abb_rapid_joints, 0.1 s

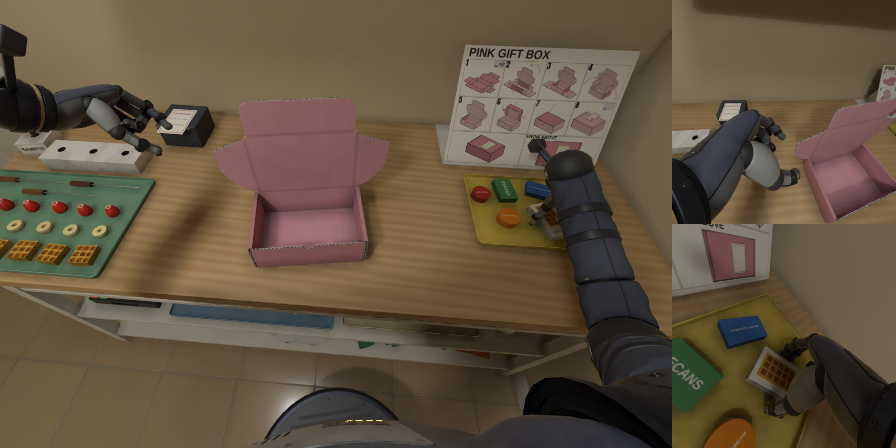R joints 16 39 5 83 0 -94 71, 481 -594 23, -1 0 -100, 7 -100 0, 75, tips 15 1 125, 24 92 126, 6 91 125, -10 40 66, -22 39 59. L joints 42 41 -10 101 73 -82 37, 577 230 283, -4 -65 -76, -100 6 1, 33, tips 15 -14 125, 15 -79 125, 6 -44 75, -10 -40 66, -22 -39 59. Torso joints 720. Base. Head -8 54. Camera 122 -10 602, 58 -8 -81, -14 -99 0
T_ROB_R: MoveAbsJ [16.3,38.7,5.4,82.8,0.2,-93.7,71.1], vmax, fine, tool0;
T_ROB_R: g_MoveTo 75.2;
T_ROB_R: Set_thumb [15.2,1.3,124.8];
T_ROB_R: Set_index [23.7,92.0,125.6];
T_ROB_R: Set_middle [5.9,91.1,125.5];
T_ROB_R: Set_ring [-9.7,40.3,66.0];
T_ROB_R: Set_little [-21.6,39.2,59.4];
T_ROB_L: MoveAbsJ [41.6,41.2,-10.1,100.9,72.8,-82.4,36.8], vmax, fine, tool0;
T_ROB_L: g_MoveTo 32.9;
T_ROB_L: Set_thumb [15.0,-13.8,124.6];
T_ROB_L: Set_index [15.0,-79.5,125.3];
T_ROB_L: Set_middle [6.1,-43.9,74.7];
T_ROB_L: Set_ring [-9.8,-40.4,66.1];
T_ROB_L: Set_little [-21.6,-38.8,59.3];
Set_torso [719.9];
Set_base [0.0,0.0,0.0];
Set_head [-8.0,54.1];

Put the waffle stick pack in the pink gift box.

T_ROB_R: g_MoveTo 68.7;
T_ROB_R: Set_thumb [15.2,4.3,124.8];
T_ROB_R: Set_index [23.7,88.1,125.6];
T_ROB_R: Set_middle [5.9,86.1,125.5];
T_ROB_R: Set_little [-21.4,39.2,59.5];
T_ROB_L: g_MoveTo 32.6;
T_ROB_L: Set_thumb [15.1,-13.5,124.4];
T_ROB_L: Set_index [15.0,-79.4,125.4];
T_ROB_L: Set_middle [6.0,-43.9,74.3];
T_ROB_L: Set_ring [-9.8,-40.4,65.7];
T_ROB_L: Set_little [-21.2,-39.3,59.0];
